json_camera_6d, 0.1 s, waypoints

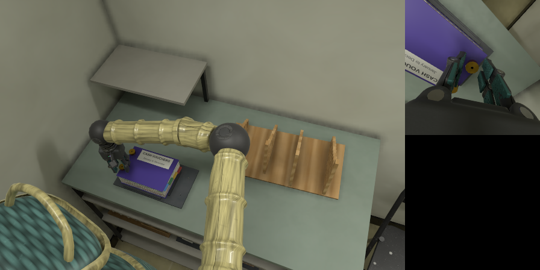R -331 123 1328, 9 58 81, -100 5 8, 38. Base. Camera 1213, -11 -58 -80
{"arm": {"position": [-0.331, 0.123, 1.328], "rotation": [-0.008, 0.813, -0.582, -0.996, 0.047, 0.080], "gripper": 0.038}, "base": [0.000, 0.000, 0.000]}

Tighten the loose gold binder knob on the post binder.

{"arm": {"position": [-0.331, 0.123, 1.329], "rotation": [-0.016, 0.814, -0.580, -0.996, 0.041, 0.084], "gripper": 0.038}, "base": [0.000, 0.000, -0.001]}
